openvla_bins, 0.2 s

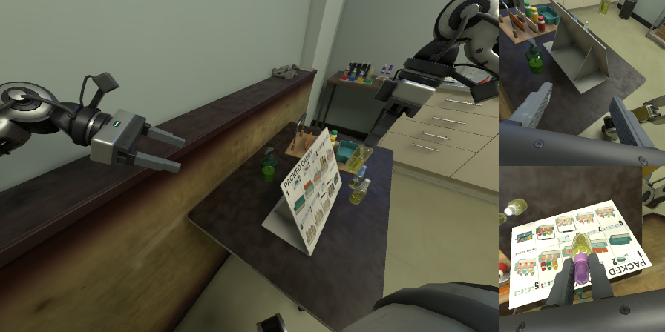R 279 -61 376, -20 76 62, -59 42 -69, 19. L -156 -27 354, 83 29 47, 18 67 -72, 75. Base. Head -19 41. Camera 527, 0 -75 -66

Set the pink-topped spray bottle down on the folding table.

140 144 143 135 103 100 1 128 128 128 128 128 128 175 128 128 128 128 128
